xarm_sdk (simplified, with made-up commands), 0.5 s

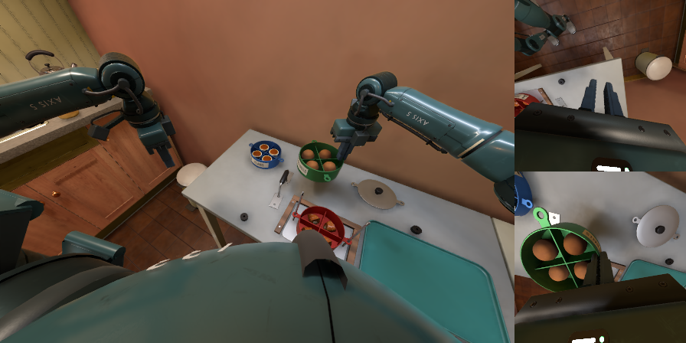R 559 -132 185, 0 -1 -100, 29 -96 1, 3. L 355 338 237, 0 0 -100, 67 74 0, 15. Base. Head 16 49. Camera 105 21 562, 63 18 -75, 27 -96 0
right.set_servo_cartesian([558.6, -132.3, 185.4, 179.6, -0.2, 16.6])
right.set_gripper_position(23)
left.set_servo_cartesian([354.6, 337.8, 237.1, -180.0, -0.1, 137.8])
left.set_gripper_position(117)
base.move(0.0, 0.0, 0.0)
head.move(15.5, 48.8)

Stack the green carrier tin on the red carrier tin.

right.set_servo_cartesian([521.6, -130.7, 223.4, 179.9, 0.1, 37.9])
right.set_gripper_position(0)
left.set_servo_cartesian([354.3, 337.7, 237.4, -180.0, -0.1, 137.8])
base.move(0.0, -0.1, 0.0)
